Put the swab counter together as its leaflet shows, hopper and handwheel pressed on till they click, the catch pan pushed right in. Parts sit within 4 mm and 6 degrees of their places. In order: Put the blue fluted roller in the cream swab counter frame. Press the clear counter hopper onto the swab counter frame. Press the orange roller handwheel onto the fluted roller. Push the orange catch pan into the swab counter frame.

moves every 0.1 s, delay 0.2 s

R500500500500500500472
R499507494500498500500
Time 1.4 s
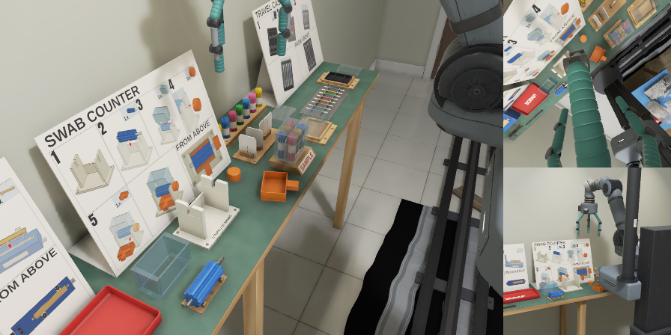C537 R496570422501600500546500589128e548496395

R497517484500496500500
R495527473500494501500
R493534466501492501500
R493536465501491501500
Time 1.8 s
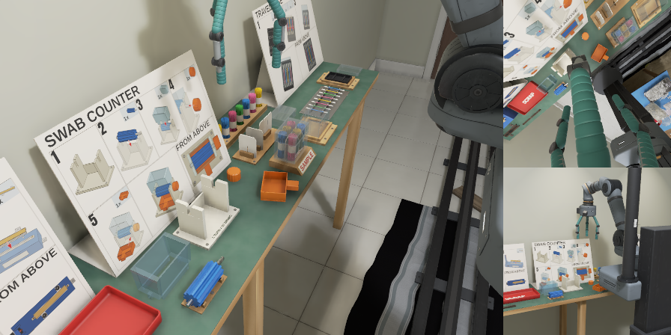C537 R494577416500600500541500591106e548496392

R493537464500491501500
R494537465500492501500
R494537465500492502500
R493537464500491502500
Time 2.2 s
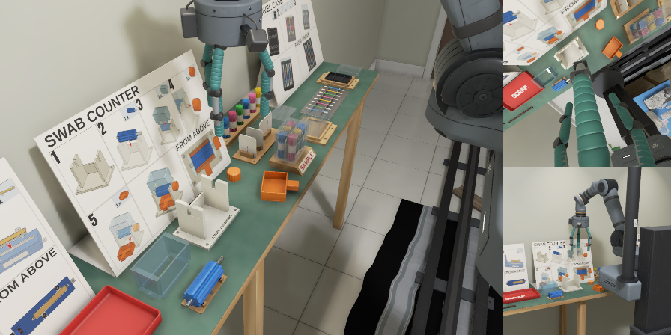C537 R491594401500600501529499596100e544496385

R494537464501491501500
R493537464501491501500
R493537464500491501500
R494536464500491501500
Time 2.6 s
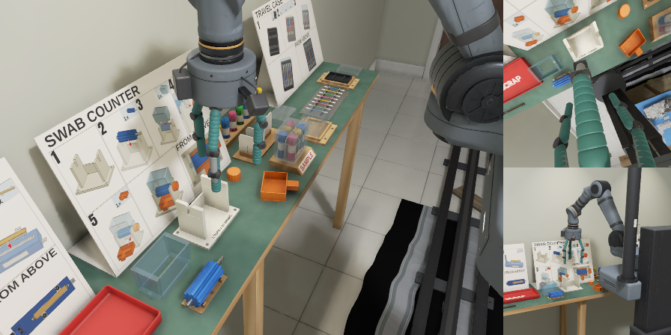C537 R488610385498600502516498599100e535499377

R494536465500491502500
R494535466500492502500
R494531470500493501500
R495526475500494501500
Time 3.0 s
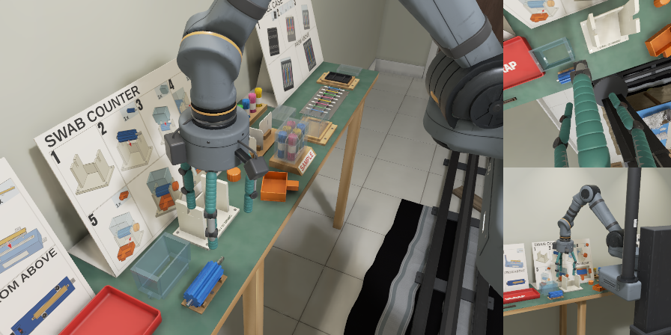C537 R485626370497600502503498600100e525506369

R496520480500495501500
R498513488500497501500
R499505495
hold
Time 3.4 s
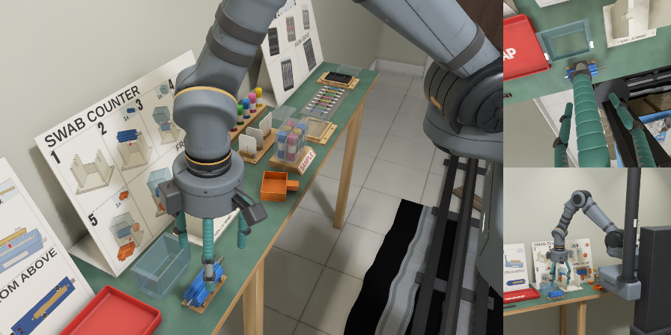C537 R483635361496600502496497600100e519512362

hold
hold
hold
R498512501500499500466
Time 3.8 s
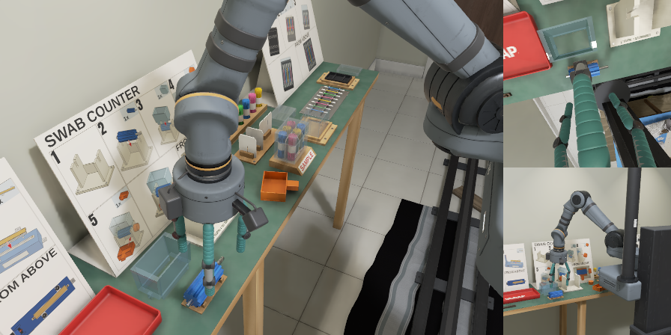C537 R483635361495600502496498600100e519512362

R496524502
R495527502
R495523502
R497519501
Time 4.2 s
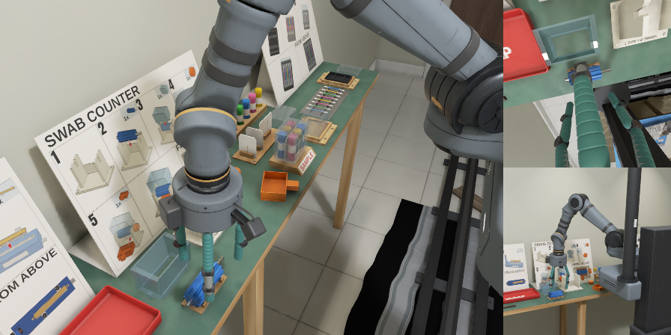C537 R482643362496600502495498600089e514518362

R498515501
R498511501
R498508501
hold
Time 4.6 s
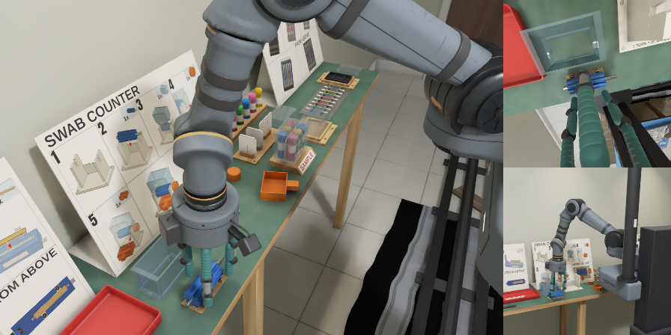C537 R481650362496600502495498600066e511523363

R501501500
hold
hold
R499500500500500500471
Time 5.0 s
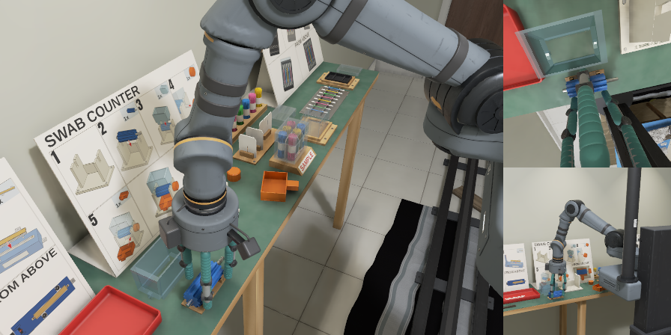C537 R481651362495600502495498600066e510524363

hold
R500500500
hold
hold
hold
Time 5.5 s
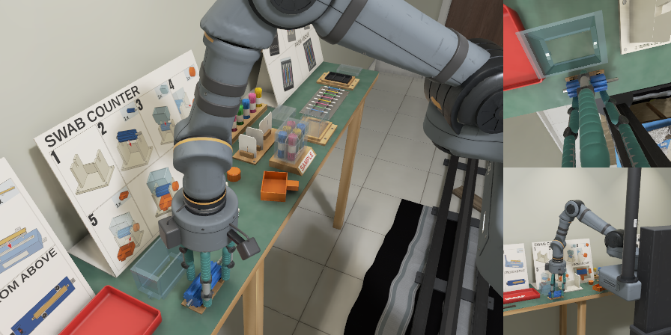C537 R481651362495600502495498600053e510524363

hold
hold
R500497500
R501484503
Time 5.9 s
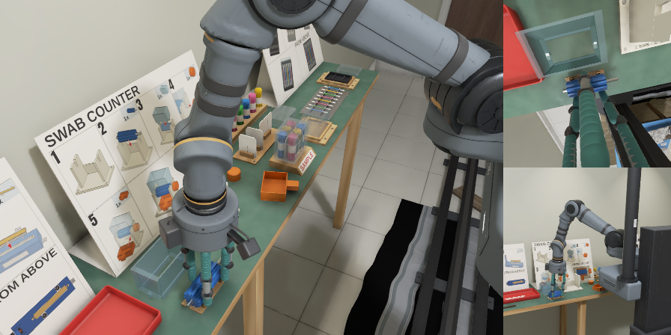C537 R481651362495600502495498600051e510524363

R502469507
R504458516
R505455525
R501460537500500499500
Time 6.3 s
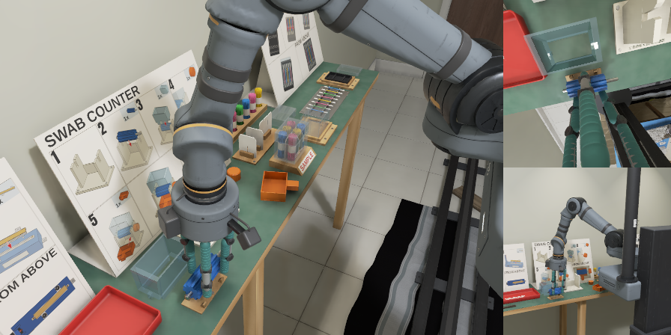C537 R482640365495600502495498600051e516515365

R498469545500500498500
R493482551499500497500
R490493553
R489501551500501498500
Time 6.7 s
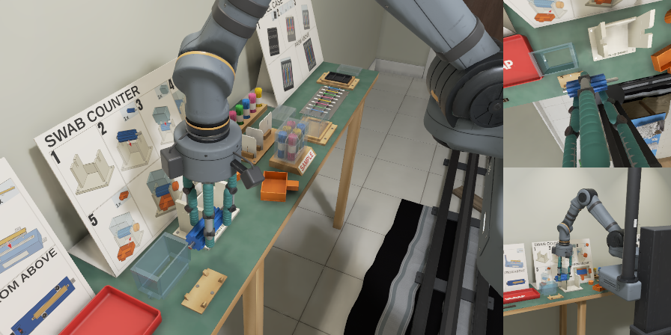C537 R482627381497600501495498600051e524509378

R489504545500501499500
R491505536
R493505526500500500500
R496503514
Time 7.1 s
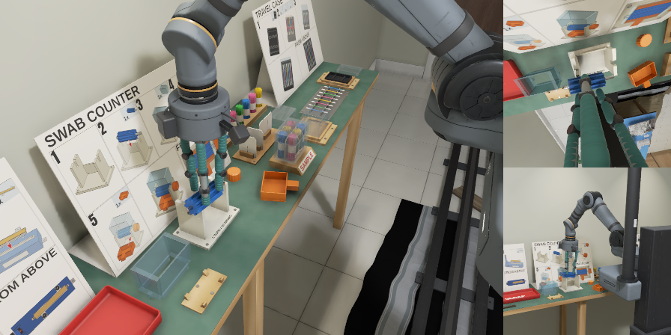C537 R478627401500600500496500600037e521515391

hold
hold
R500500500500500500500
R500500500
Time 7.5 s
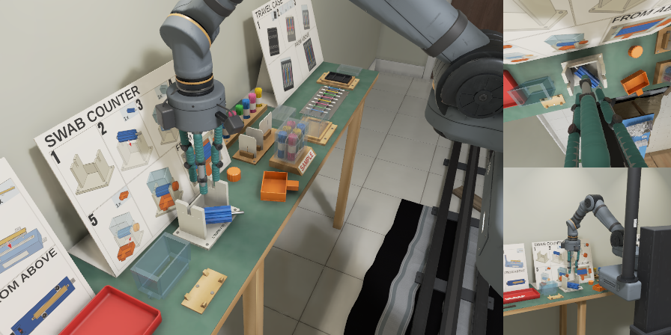C537 R477628406500600499495501600037e521517393

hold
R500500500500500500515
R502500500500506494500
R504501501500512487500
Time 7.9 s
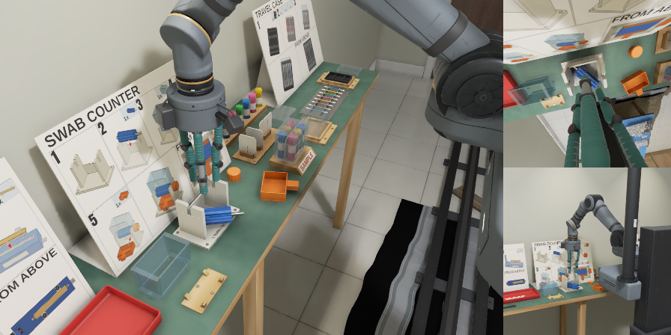C537 R477628407500600499496501600037e521517393

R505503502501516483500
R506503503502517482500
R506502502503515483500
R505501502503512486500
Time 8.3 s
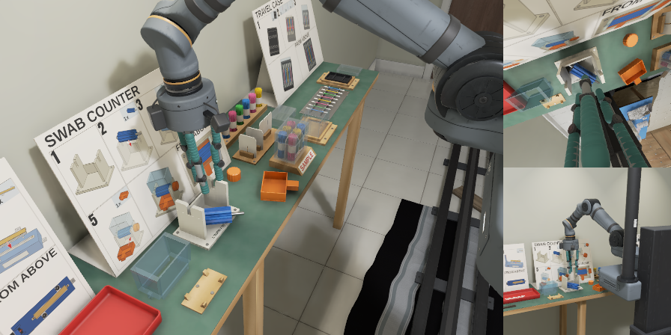C537 R478628407519598498514500599037e513530393

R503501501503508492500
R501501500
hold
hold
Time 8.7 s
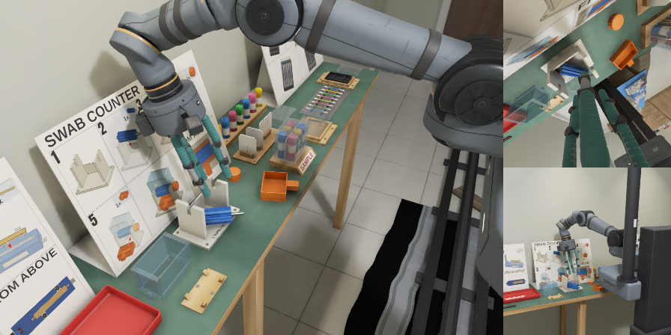C537 R480629408535594497528493596052e508541393

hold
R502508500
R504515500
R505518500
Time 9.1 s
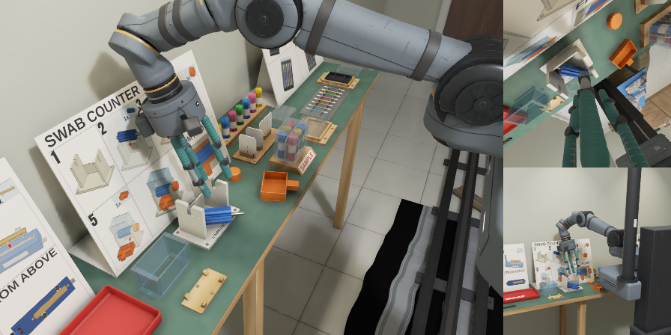C537 R480629408534594497528492596052e508541393

R504518500
R504518500
R504518500
R504518500
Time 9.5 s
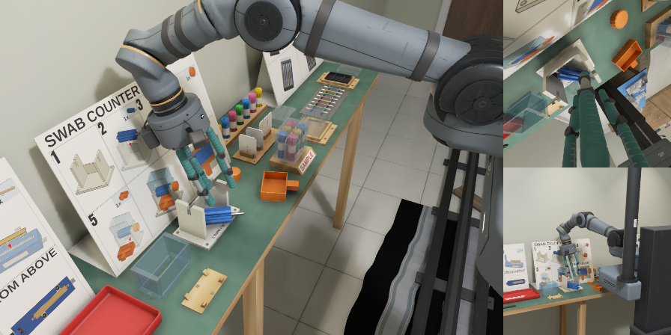C537 R482637407535594497528492596052e508543393

R504518499
R504517499
R503515500
R503512500
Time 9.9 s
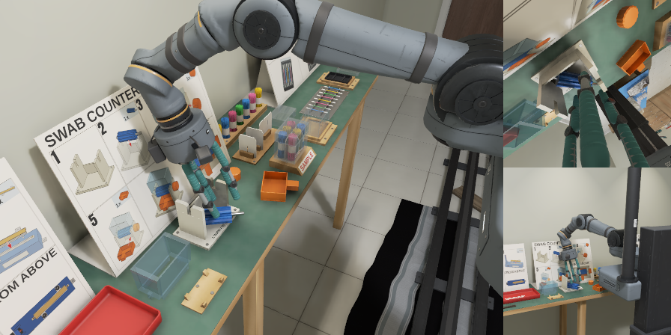C537 R484645407535594497528492596052e507546393

R502509500
R501505500
hold
hold
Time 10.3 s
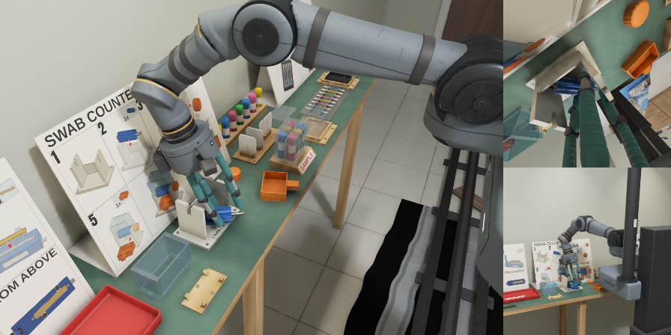C537 R485650407535594497528493596052e507548394

hold
R499500500500500500476
hold
R500500500
hold
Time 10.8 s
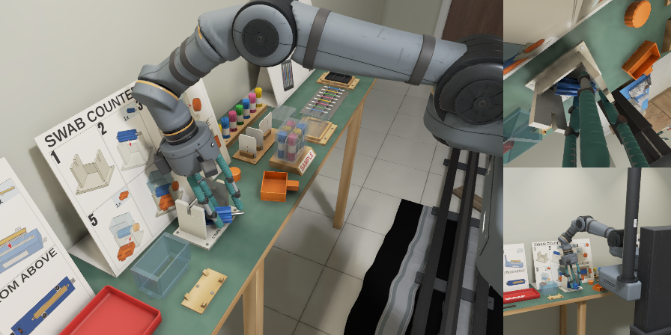C537 R485650407535594497528493596049e507548394

hold
hold
hold
hold
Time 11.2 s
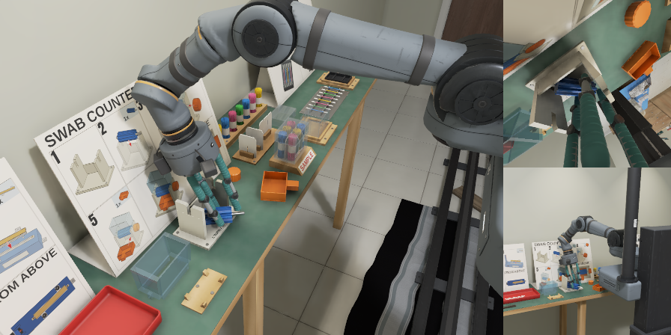C537 R485650407535594497528493596042e507548394

hold
hold
R506496497
R513492493
R518493491
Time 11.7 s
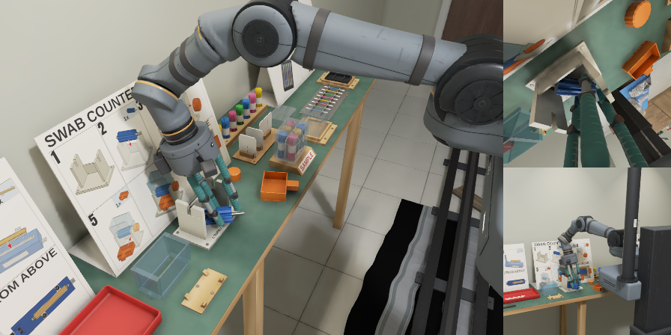C537 R485650407535594497528493596042e507547394

R520496490499499500500
R519499491499494500500
R517500493500487500500
R513500495500483501500
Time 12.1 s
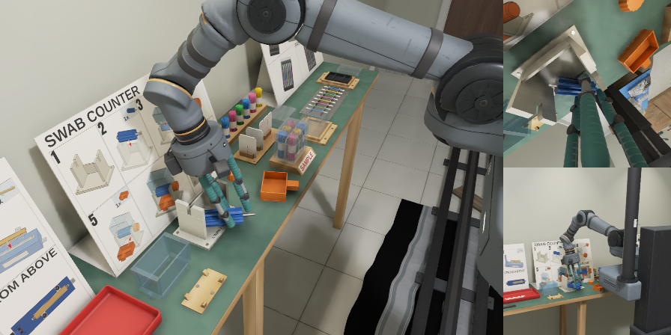C537 R493648403534594497527493596042e509536392

R508500498500481501500
R505501500500481500500
R504501500501481500500
R504501499501481499500
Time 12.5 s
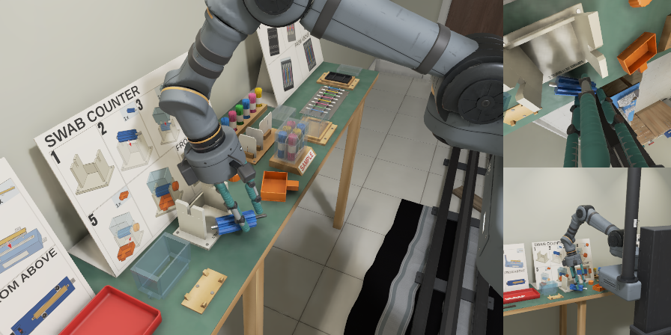C537 R498648401532595506501493600042e510531388

R504500498501481499500
R502500499501482499500
R502500499501485499500
R502500499500491499500
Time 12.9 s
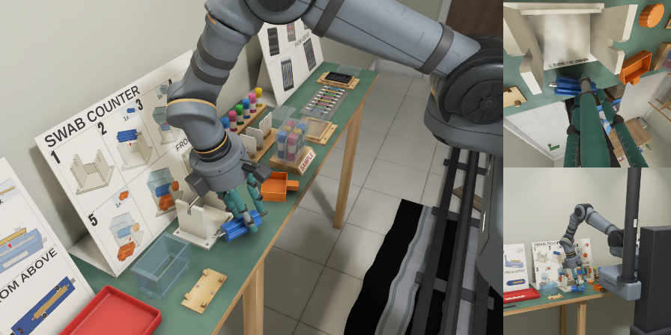C537 R499648401529594516473492596042e510529383

hold
hold
hold
hold
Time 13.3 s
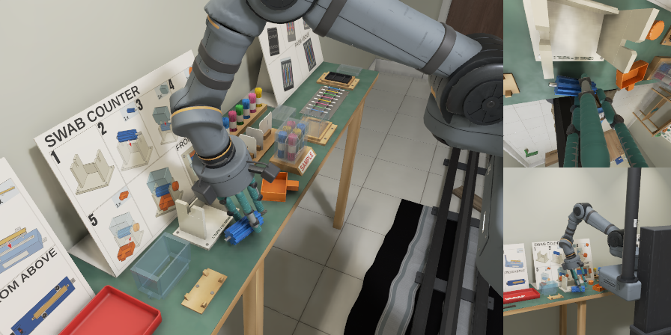C537 R500648401528594519462492592042e510529382

R500501500
R500503500
R500504500
R500504500
R500504500
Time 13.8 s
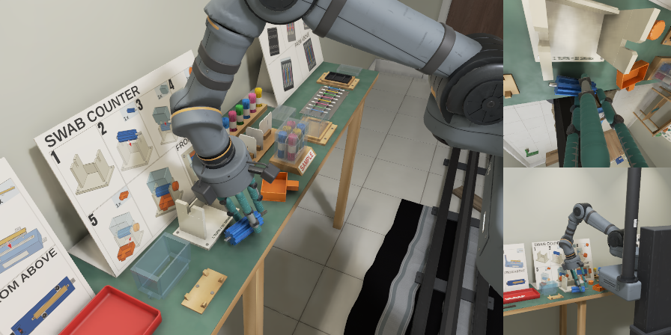C537 R500649401529594519462492592042e510530382

R500505500
R500505500
R500505500
R500500500
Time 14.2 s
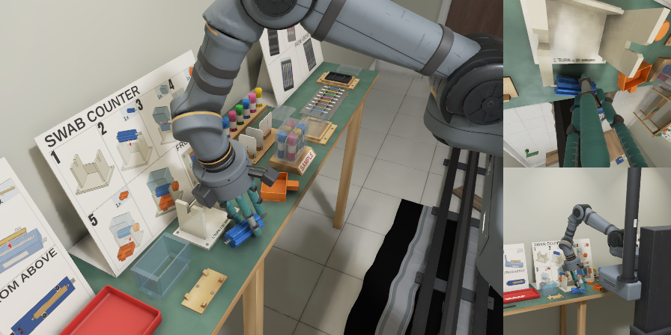C537 R500652401529594519462492592042e509531382

hold
hold
hold
hold
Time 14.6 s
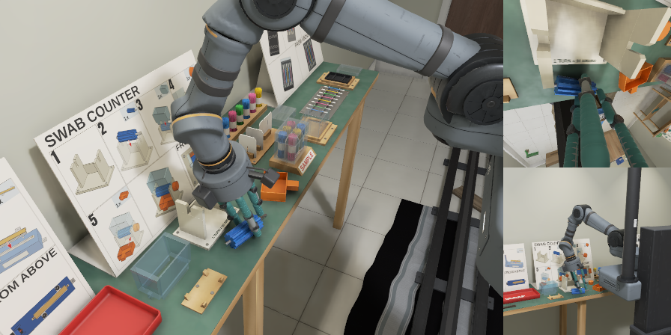C537 R500652401528594519462493592042e509531382

hold
R500500500500500500524
hold
hold
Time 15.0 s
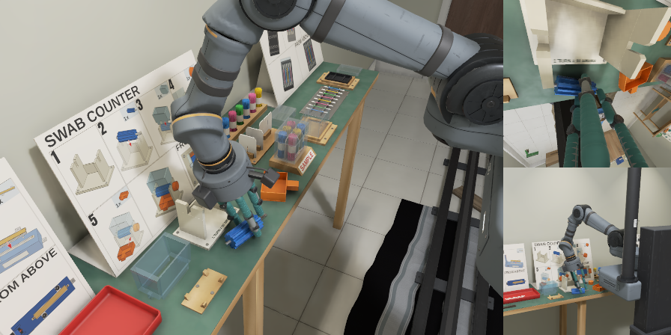C537 R500652401528594519462492592044e509531382

hold
hold
hold
hold
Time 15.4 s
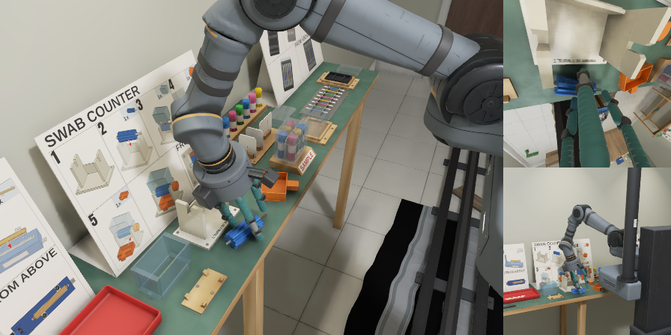C537 R500652401528594519462492592066e509531382

R498493499500501500500
R497483496500502501500
R497481494499508505500
R499486493497516509500
R500491494496521511500
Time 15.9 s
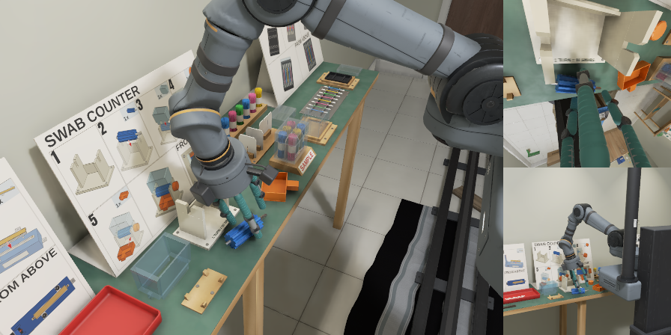C537 R499647400527594519465492593066e511526382

R500495494496522511500
R500497494495522510500
R501497494494521510500
R501497495494519508500
